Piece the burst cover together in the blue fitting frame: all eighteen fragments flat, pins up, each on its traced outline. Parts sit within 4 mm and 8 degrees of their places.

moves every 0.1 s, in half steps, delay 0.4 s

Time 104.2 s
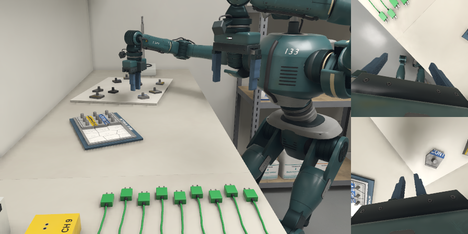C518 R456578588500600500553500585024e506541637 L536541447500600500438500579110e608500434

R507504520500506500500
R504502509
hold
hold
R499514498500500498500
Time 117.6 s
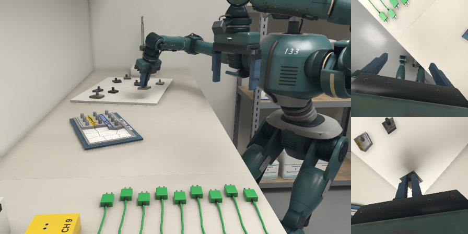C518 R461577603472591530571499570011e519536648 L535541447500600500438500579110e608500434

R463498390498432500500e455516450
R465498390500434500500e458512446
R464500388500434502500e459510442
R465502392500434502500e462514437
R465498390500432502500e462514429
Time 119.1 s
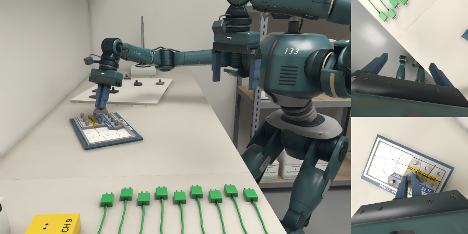C518 R432578511484591463408500540011e486547592 L535541447500600500438500579110e608499434

R496512484500490500500
R497516495500496500500
R500522498500498500500
R500518502
hold
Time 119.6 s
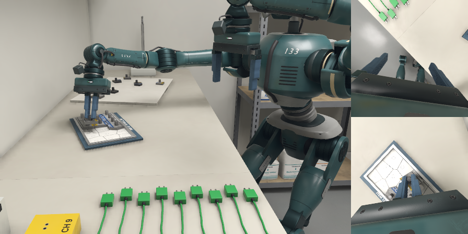C518 R428582497496591459400500509011e488544567 L535541447500600500438500579110e608499434

hold
hold
R500502500
R500506500
R500510500
R500512500
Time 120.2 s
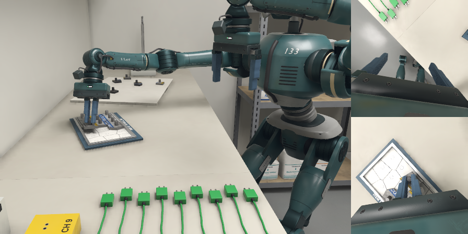C518 R428586497497591459400500507011e488545565 L535541447500600500438500579110e608499434

R498510501
R496508501
R498508500
R498508500
hold
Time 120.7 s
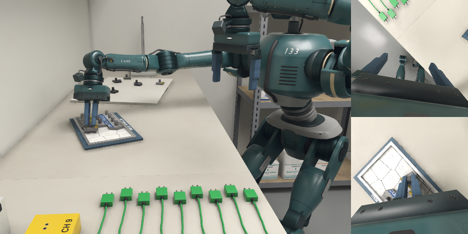C518 R428587497497591459400500507011e488546565 L535541447500600500438500579110e608499434

R500502500
hold
hold
hold
hold
R500502500
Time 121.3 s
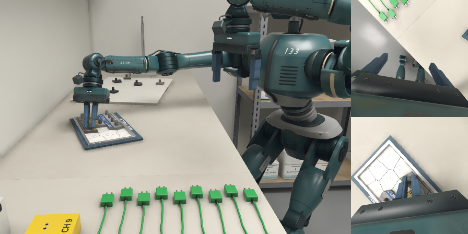C518 R427589497497591459400500507011e488546564 L536541447500600500438500579110e608499434

hold
hold
R500504500500500500513
hold
R500500500
hold
hold
R500500500
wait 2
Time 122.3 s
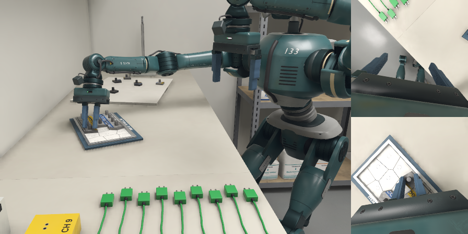C518 R427590497497591459400500507024e488547565 L535541447500600500438500579110e608499434

R500490500
R500480500
R500472500
R501470502
R506468518502500500500
R509470537
R516472562504498499500
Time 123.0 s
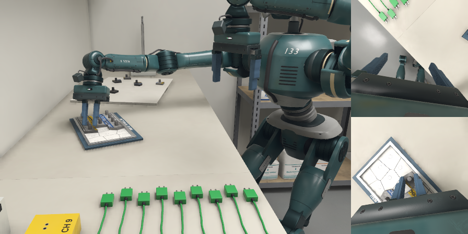C518 R427587497497591459400500507024e488546565 L536541447500600500438500579110e608499434

R523476582507498498500
R528486604507498498500
R532498619507496498500
R535502626509496498500
R535500626509496498500
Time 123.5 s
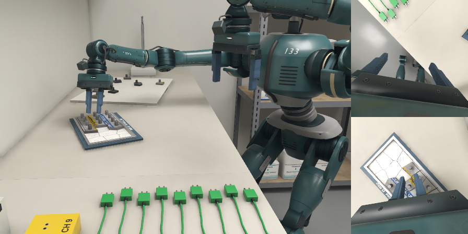C518 R430579507497592462400499507024e486544575 L535541447500600500438500579110e608499434

R533500626509496498500
R535502626509498498500
R535502626507498498500
R534502628507496498500
R533502626509496498500
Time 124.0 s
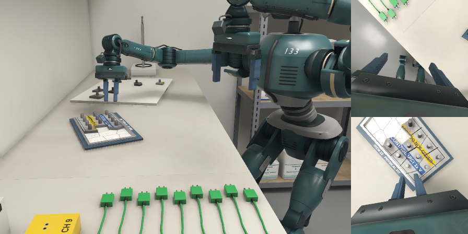C518 R438578536498595468400499504024e489546605 L535541447500600500438500579110e608499434

R533500624508496500500
R533500624508496500500
R533500626509498498500
R533500626509498498500
R532500628508498500500e572474551
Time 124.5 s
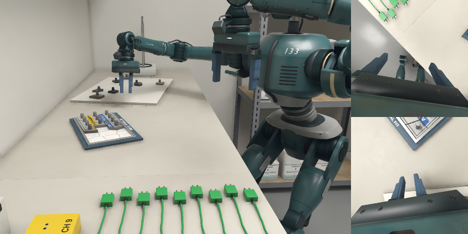C518 R448578574499597476400499501024e502543632 L535541447500600500438500579110e608499434

R533502626508496500500
R533502624509496498500
R535500624511498499500
R535500626510498500500
R532500628508498500500e553490519
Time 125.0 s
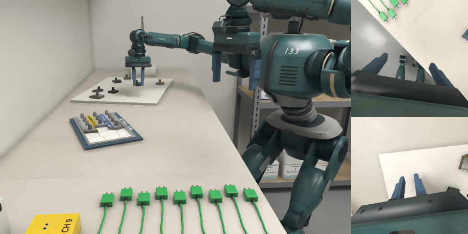C518 R457578608499599483400499499024e522535649 L536541447500600500438500579110e608500434

R531500623508496500500
R533502624508496500500
R535502624510498500500
R531506615508498500500
R526510601508498500500
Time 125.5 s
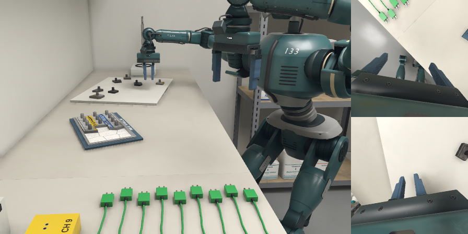C518 R466578642500600491400500496024e539530657 L536541447500600500438500579110e608499434

R520510579506498500500e510508502
R516510562506498500500
R509508537
R507504522
R502502509
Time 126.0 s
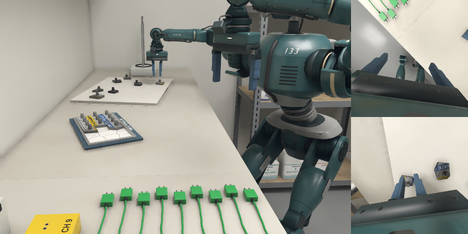C518 R474579672500600498400500494024e547527659 L535541447500600500438500579110e608499434

R500502502
hold
hold
hold
hold
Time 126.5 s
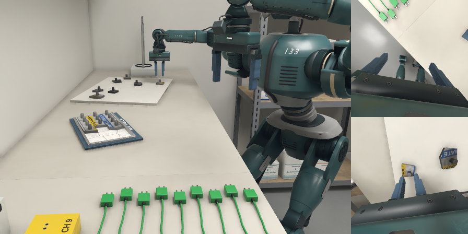C518 R476581680500600500400500493024e548528659 L536541447500600500438500579110e608500434

hold
R500498500
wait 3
R500514500
R500526500
R500532500
R500530498
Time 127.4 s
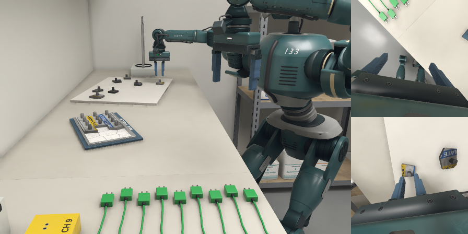C518 R476581680500600500400500493024e548528659 L535541447500600500438500579110e608500434

R500524498
R500514500
R500506500
R500502500
hold
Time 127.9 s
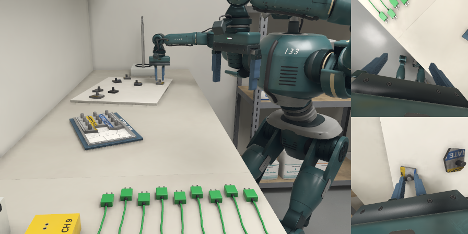C518 R476588680500600500400500493024e548530659 L535541447500600500438500579110e608500434

R500500500502500500476
R500500500
hold
hold
hold
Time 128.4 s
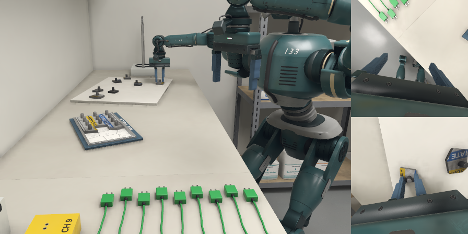C518 R476589680500600500400500493024e548530659 L536541447500600500438500579110e608500434

hold
R500488500
R500476500
R500466500
R499464498
R495472488498508500500
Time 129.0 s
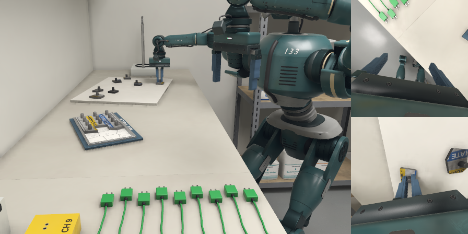C518 R476589680500600501400500493011e548530659 L535541447500600500438500579110e608500434

R488480474500518500500
R478484455500530500500e488500497
R472482439500542500500
R465488425500552500500
R461496416500558500500
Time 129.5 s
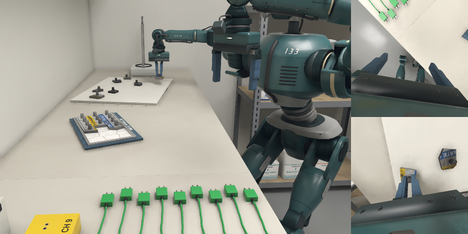C518 R476581679500600500400500495011e548528659 L536541447500600500438500579110e608500434

R458500411500562500500
R459500409498562501500
R458500411498562501500e454514486
R458500411500562500500e449520483
R458500411500562500500e444518478
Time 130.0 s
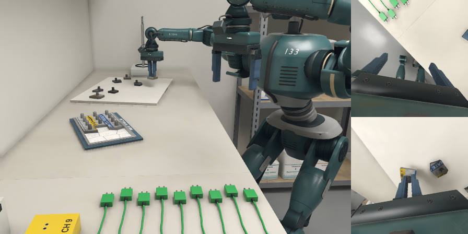C518 R466578659500600501409500541011e542527657 L535541447500600500438500579110e608500434

R460500414500562500500e446524476
R463500419500558500500
R466500428500550500500
R473500442500540500500
R480498458500532500500
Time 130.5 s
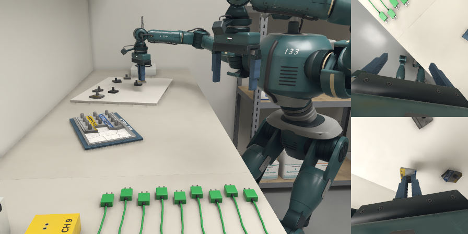C518 R455578635500600501446500584011e529530653 L535541447500600500438500579110e608500434

R488498474498520500500
R494500484500512502500
R498500493
R499500498500500500500
hold
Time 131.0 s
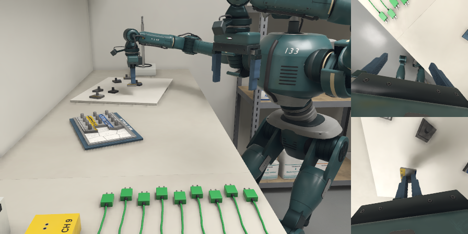C518 R448578619501600501482500598011e517536646 L535541447500600500438500579110e608499434

hold
B500500501
B497497508
B491492520
B485486534
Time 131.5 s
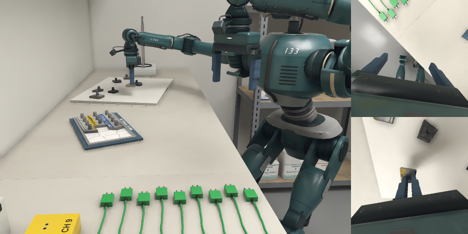C518 R447578617500600500485500599011e515537645 L535541447500600500438500579110e608499434

B479481547
B475477559
B472473567
B470471571
B468470573
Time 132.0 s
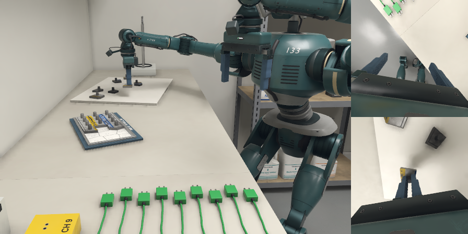C518 R443578611500600500478500597011e511537644 L544541448500600500432500574110e615499439

B469471571
B472472568
B475475561
B479480551
B483485539
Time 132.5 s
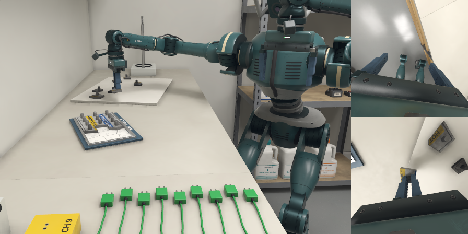C518 R434578591500600500456500590011e491537638 L570541456500600500417500556110e644499465

B489490526
B495495512
hold
hold
hold
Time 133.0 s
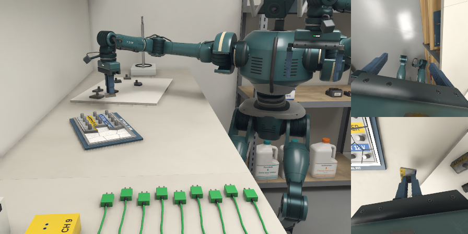C518 R430578570500600500437500577011e476537628 L593541468500600500407500536110e662499492

hold
R501500488500508500500
R503500472500518500500
R506500452500530500500
R506498435500542500500
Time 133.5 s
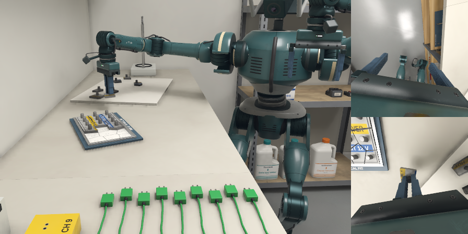C518 R430578568500600500436500577011e475537627 L594541469500600500406500535110e663499495

R508498419500552500500
R510500410500558500500
R511500406500562500500
R509500405500562500500
R509500405500562500500
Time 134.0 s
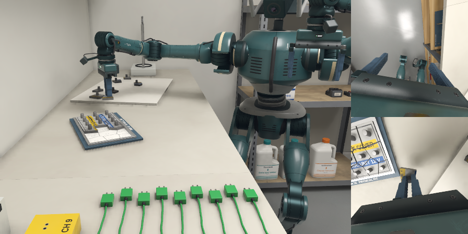C518 R431578557500600500459500591011e472540619 L594541469500600500406500535110e663499495

R509500405500562502500
R511502406501562502500
R511504406500560500500
R509510414500556500500
R509514424500550502500
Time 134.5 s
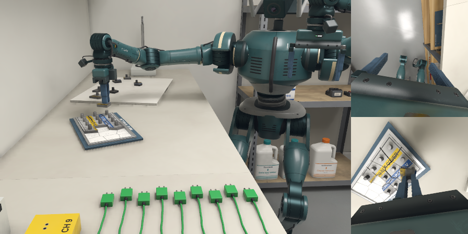C518 R434578531501600500515500599011e470546595 L594541469500600500406500535110e663499495

R507516440500542502500
R503516455500530500500
R501512471500518500500
R502510482500510502500
R500516492498506501500
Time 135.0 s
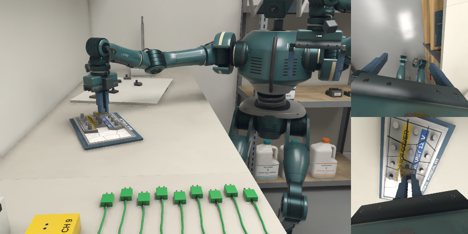C518 R437580508501600500563499578011e476545570 L594541469500600500406500535110e663499495

R500524498
R500518502
R500506500
hold
hold
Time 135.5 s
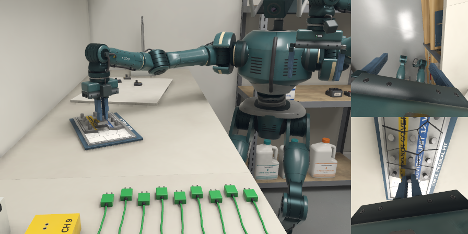C518 R437584502501600500573500569011e480544562 L594541469500600500406500535110e663499495

hold
R502504500500498498500
R502508500
R500512500
R500512500
R502510500
R500508502
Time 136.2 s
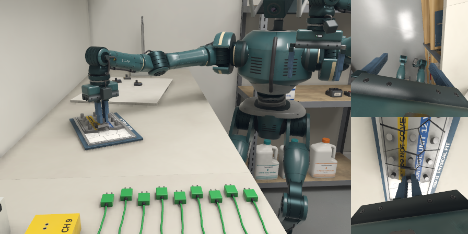C518 R437586502501600500573500569011e479546562 L594541469500600500406500535110e663499495

R500506502
R500506502
R500504500
hold
R500502500502500500500
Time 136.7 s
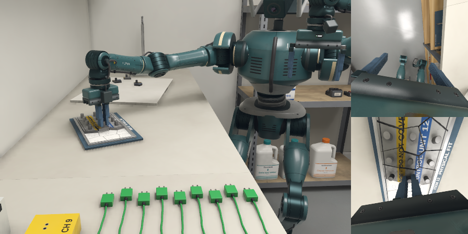C518 R438590502502600500572499569011e479547563 L594541469500600500406500535110e663499495

hold
hold
R500502500500500500513
hold
hold
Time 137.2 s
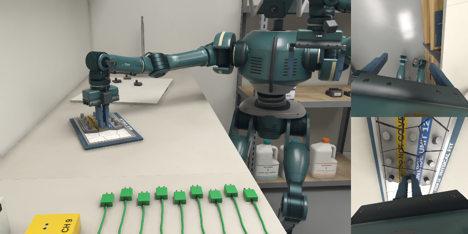C518 R437590503501600500572499569011e479548563 L594541469500600500406500535110e663499495

hold
hold
hold
R500490500
R500480500
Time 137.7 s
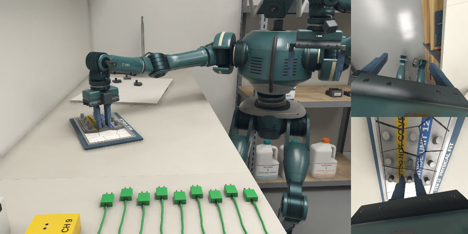C518 R437591503501600500572499569024e479548563 L594541469500600500406500535110e663499495

R500472500
R500468502
R496468517500492500500
R490468539500484500500
R482470566500474500500
R476474587500464498500
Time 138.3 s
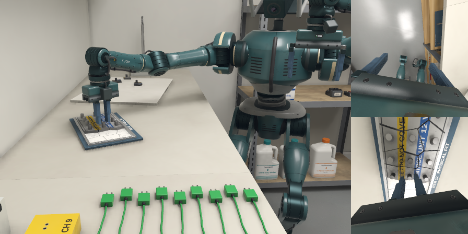C518 R437586503501600500572499569024e479546562 L594541469500600500406500535110e663499495

R471486610500454498500
R467496624500450500500
R466500630500448500500
R466500628500446500500
R466500628500446498500
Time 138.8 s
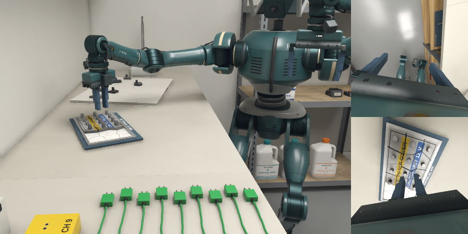C518 R433578519501600501554499584024e474545575 L594541469500600500406500535110e663499495

R466500628500446498500
R465500632500446500500
R466500630500446500500
R468500630500446500500
R468500630500446500500
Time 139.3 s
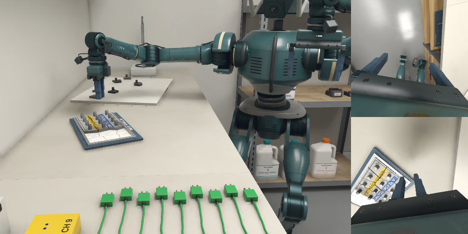C518 R424578554501600501507499600024e470544605 L594541469500600500406500535110e663499495

R465500632500444500500
R466500630500444500500e522482545
R466500630500446500500
R466502628500446500500
R471506618500450500500
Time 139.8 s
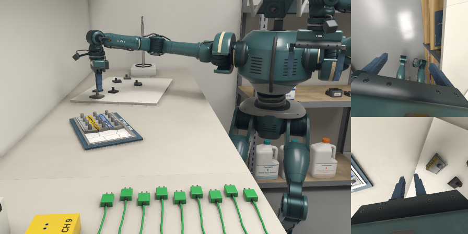C518 R415578589500600501457499590024e475535629 L594541469500600500406500535110e663499495

R474508603502456500500
R477510583501464502500
R483512562500472500500
R490508539500482500500
R495506521502490500500
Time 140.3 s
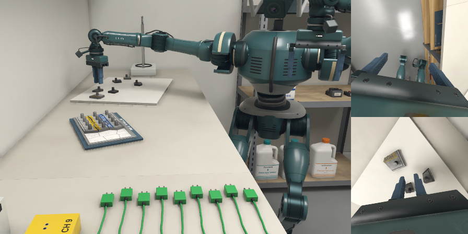C518 R406578623500600500420500560024e479532637 L594541469500600500406500535110e663499495

R498502510
hold
hold
hold
R500514500500498500500
